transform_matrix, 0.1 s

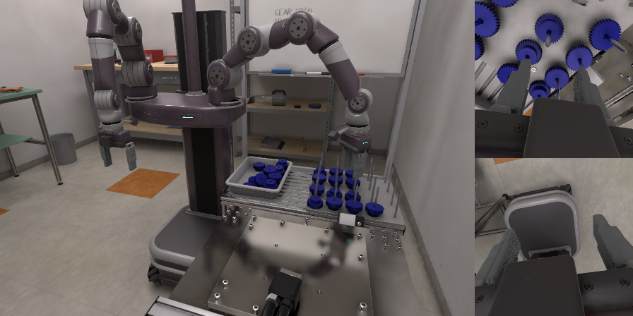R 333 -106 131, 0 0 -100, 0 -100 0, 94. L 136 652 125, -1 4 -100, 85 53 1, 56. Base. Camera 1045 582 524, -87 -31 -39, -33 94 -2
right matrix: 1.000 0.000 -0.002 0.333 0.000 -1.000 -0.002 -0.106 -0.002 0.002 -1.000 0.131; gripper: 0.094
left matrix: -0.529 0.848 -0.009 0.136 0.848 0.529 0.036 0.652 0.035 0.011 -0.999 0.125; gripper: 0.056
base: 0.000 0.000 0.000

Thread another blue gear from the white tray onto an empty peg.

right matrix: 1.000 0.000 -0.001 0.333 0.000 -1.000 -0.001 -0.106 -0.001 0.001 -1.000 0.131
left matrix: -0.511 0.859 -0.011 0.103 0.859 0.511 0.018 0.605 0.022 0.000 -1.000 0.125; gripper: 0.053
